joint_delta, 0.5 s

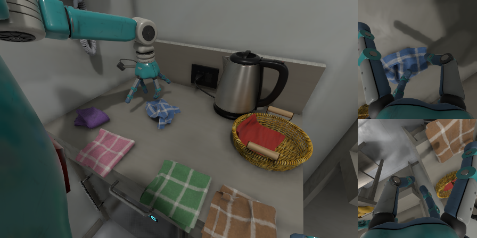R joints 101 22 -126 116 -138 39 -75, 354 -50 238, 26 22 -94, 74 57 34, 18, tips 0 -15 123, 96 0 109, 0 16 123, -96 0 109. L joints 22 60 -26 71 64 -77 -83, 425 561 181, 2 2 -100, -8 100 2, 40, tips 0 27 123, 96 0 109, 0 -26 123, -96 0 108. Torso joints 521. Base. Head 49 38. Camera 133 65 498, 52 59 -61, 75 -66 0

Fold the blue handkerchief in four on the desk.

R500500500500500500500501i500500500m500500500r500500500 L499482492477487522494501t500500500i500500500m500500500r500500500 B500500500
